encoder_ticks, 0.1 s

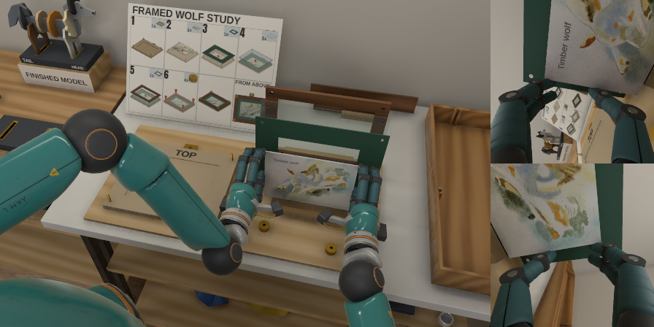R joints 15 43 2 119 2 -28 49, 578 -345 941, 99 8 -6, 7 -14 99, 48, tips 0 -33 146, 12 32 146, -12 32 146. L joints 129 -3 -127 87 -149 91 -25, 573 -131 941, 100 -3 -3, -4 -15 -99, 48, tips 0 33 146, 12 -32 146, -12 -31 146. Torso joints 433. Base. Camera -58 -289 1636, 66 20 -73, 27 -96 -2
2218,2543,2070,3407,2075,1730,2603,48,0,-33,146,12,32,146,-12,32,146,3516,2019,605,3035,354,3088,1762,48,0,33,146,12,-32,146,-12,-31,146,433,0,0,2048

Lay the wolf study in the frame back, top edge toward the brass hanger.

2257,2574,2036,3482,2121,1582,2607,49,0,-35,146,12,29,146,-12,32,147,3559,2094,641,3145,375,3055,1762,50,0,35,146,12,-32,146,-12,-32,146,433,0,0,2048
